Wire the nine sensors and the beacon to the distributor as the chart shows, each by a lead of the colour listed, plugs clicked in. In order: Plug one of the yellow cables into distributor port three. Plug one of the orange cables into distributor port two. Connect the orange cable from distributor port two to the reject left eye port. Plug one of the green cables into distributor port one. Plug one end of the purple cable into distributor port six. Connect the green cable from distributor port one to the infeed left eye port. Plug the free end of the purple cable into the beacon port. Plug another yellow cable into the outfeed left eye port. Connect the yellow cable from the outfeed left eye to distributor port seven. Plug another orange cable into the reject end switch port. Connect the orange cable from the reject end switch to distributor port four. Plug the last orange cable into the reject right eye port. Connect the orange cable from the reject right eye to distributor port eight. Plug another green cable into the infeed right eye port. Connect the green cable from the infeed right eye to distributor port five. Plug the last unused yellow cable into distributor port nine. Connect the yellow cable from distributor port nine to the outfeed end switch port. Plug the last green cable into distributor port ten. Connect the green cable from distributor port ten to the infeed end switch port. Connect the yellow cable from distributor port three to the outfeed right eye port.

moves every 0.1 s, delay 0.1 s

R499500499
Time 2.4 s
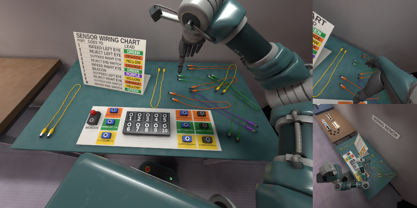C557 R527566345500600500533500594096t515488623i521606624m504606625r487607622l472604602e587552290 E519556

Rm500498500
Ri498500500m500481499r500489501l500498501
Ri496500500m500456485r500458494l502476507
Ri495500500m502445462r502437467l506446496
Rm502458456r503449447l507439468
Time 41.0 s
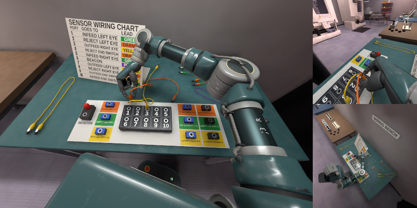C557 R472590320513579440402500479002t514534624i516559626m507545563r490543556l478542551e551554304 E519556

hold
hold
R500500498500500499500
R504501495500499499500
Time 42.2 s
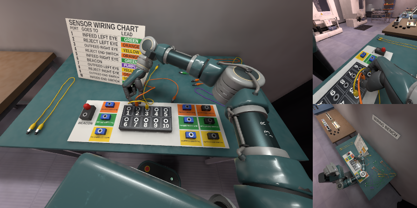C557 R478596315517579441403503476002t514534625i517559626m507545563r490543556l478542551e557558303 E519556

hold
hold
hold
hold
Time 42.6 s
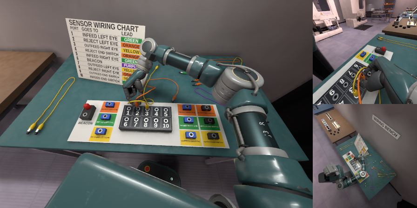C557 R478597315517579441403503476002t514534625i517559626m507545563r490543556l478542551e557559303 E519556

R500500499
R500501500
R500503500
R500504499
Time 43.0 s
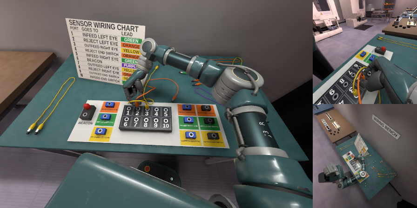C557 R478597315517579441403503476002t514534625i517559626m507545563r490543556l478542551e557559303 E519556

R499505499
R499505499
R499503499
hold
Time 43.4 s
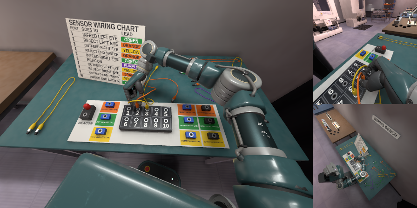C557 R478599315517579441403503476002t514534625i517559626m507545563r490543556l478542551e557560303 E519556

hold
hold
hold
R499501499
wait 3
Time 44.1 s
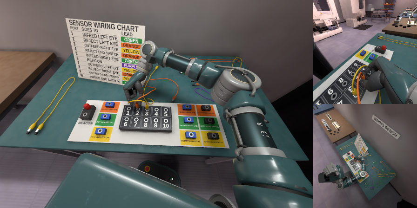C557 R478600315517579441403503476002t514534625i517559626m507545563r490543556l478542551e557561303 E519556

Rt502516494i502484494
R500501499t502517494
R500503499i502483494
R500504499t503518494i503482493
R500506499t503522492i504478491
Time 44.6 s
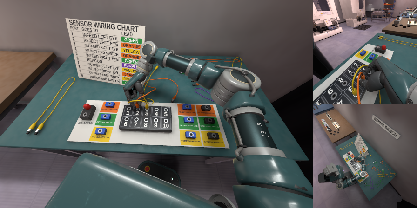C557 R478600315517579441403503476002t514535624i516558626m507545563r490543556l478542551e557561303 E519556

R500507499t503525490i504475489
R500508499t504528488i505473487
R501508499t504531486i506470485
R501509500t504534484i506467482
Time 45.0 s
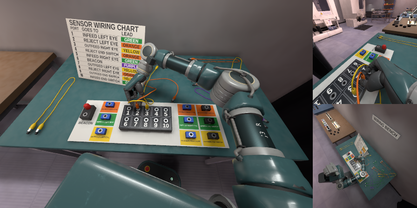C557 R478602315517579441403503476001t514535624i516558626m507545563r490543556l478542551e557562303 E519556

R501508500
hold
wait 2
R500504498
R500502498
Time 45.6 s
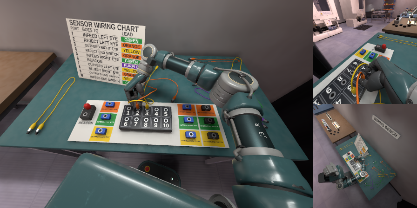C557 R478602316516579440403502476001t515535624i517558626m507545563r490543556l478542551e557563303 E519556

R500500498
R500498498
R500497499
R499497499
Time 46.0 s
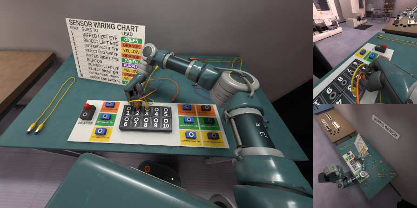C557 R478602315517579441403503476001t514535624i517558626m507545563r490543556l478542551e557562303 E519556

hold
hold
hold
R499499499
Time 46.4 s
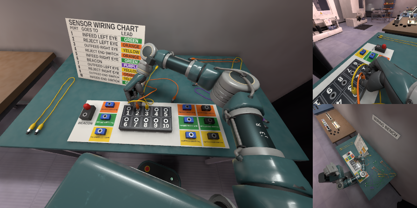C557 R478602315517579441403503476001t513535624i516558626m507545563r490543556l478542551e557562303 E519556

R499501499t504526489i504474488
Rt501509497i501491497
R500499499t500499500i500501500
Rt500499500i500501500
Rt500499500i500502500
Rt500498500i500502500
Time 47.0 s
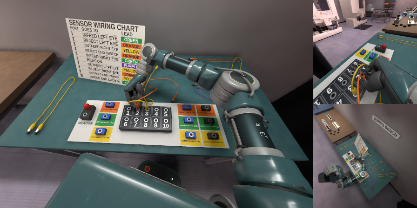C557 R478602315517579441403503476005t512533624i516561626m507545563r490543556l478542551e557562303 E519556

Rt501495500i499505500m500500502r500499501l500499501
Rt502495500r500500503l501498503
Ri499503499m500499507r500499504l500498505
Rm500499504r500497505l500499503
R499498501t501500500m499499507r500498506l500500502
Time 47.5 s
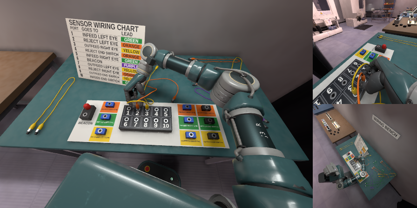C557 R478602315517579441403503476011t514528624i516565626m507544565r490542559l479540554e557562303 E519556

R499488509m499500505l501500502e492490503
R500476519501502500500m500500505r500501503e491482503
R506465528503507500500r500500502l500500502e497477502
R514458533504512501500l500500502
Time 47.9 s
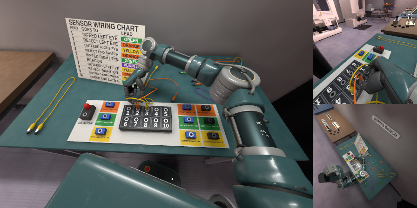C557 R478596320516579441403503478011t515528624i515566625m506543573r490540565l479539557e555558304 E519556

R523456533506517501500
R530457529508520501500l500500502
R536461520509523500500e545475484
R538466511510525499500e553474476
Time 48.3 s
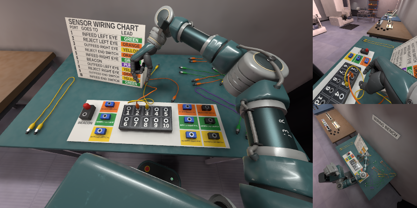C557 R487577334501584446400503502011t515528624i515566625m507543574r490540566l478539559e563547301 E519556

R538474500510526499500e558477468
R537482489509526498500
R536490480509525497500
R533496474508524496500
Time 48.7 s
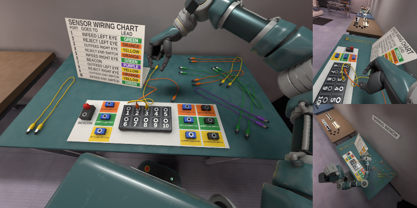C557 R503566336485591462408502540011t515528624i515566625m507543574r490540566l478539560e587537288 E519556

R527500471507521496500
R521502471506518497500e531488457
R516504475504513497500e522489464
R512504480502509497500
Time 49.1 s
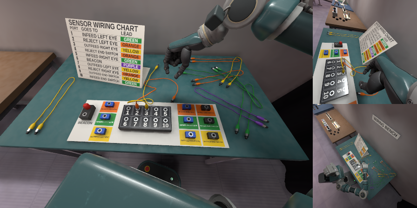C557 R515566325480595478426500568011t515528624i515566625m507543574r490540566l478539560e605531268 E519556

R505502489501505498500
R500500497
hold
R499500499500500500500
